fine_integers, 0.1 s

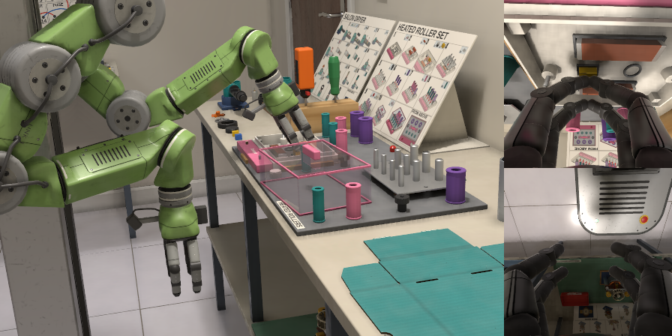R 138 -174 686, 0 0 -100, 0 100 0, 59, tips 18 -38 147, 18 37 147, -18 38 147, -18 -37 147. L 465 152 829, 43 1 -90, 0 100 1, 0, tips 18 7 144, 18 -5 144, -18 -6 144, -18 6 144. Base. Camera 51 -1343 1245, 18 94 -29, 98 -21 -6
13786,-17397,68593,-16,31394,-7,5948,1842,-3805,14674,1842,3743,14676,-1842,3780,14660,-1842,-3742,14677,46466,15173,82871,-21,26987,101,0,1827,707,14392,1842,-461,14353,-1842,-554,14444,-1842,606,14419,0,0,0

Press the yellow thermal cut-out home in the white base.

13901,-17387,68606,-14,31405,-9,6013,1842,-3786,14673,1842,3778,14679,-1842,3770,14667,-1842,-3778,14680,47493,14931,84948,-31,27427,47,1799,1832,2026,14597,1842,-1960,14601,-1842,-1958,14595,-1842,1916,14571,6,-2,0
